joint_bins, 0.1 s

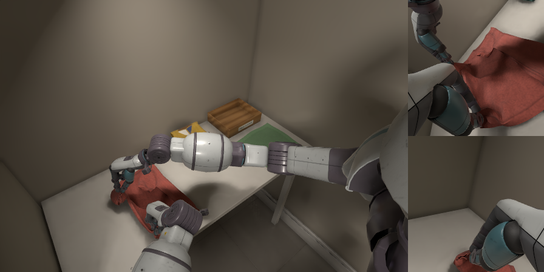R joints 51 30 -44 87 48 -45 22, 807 -62 887, 9 38 -92, 93 29 21, 0, tips 19 48 154, 25 62 154, 9 56 79. L joints 52 24 -72 109 0 -88 51, 601 -31 830, 16 28 -95, -96 26 -9, 0, tips 23 -50 152, 25 -70 153, 9 -56 79. Torso joints 539. Base. Camera 192 223 1701, 43 -60 -68, -82 -57 -2

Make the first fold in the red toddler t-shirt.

128 128 128 128 129 128 128 0 128 128 128 128 128 128 128 128 128 128 127 127 127 127 127 127 0 128 128 128 128 128 128 128 128 128 128 128 128 128
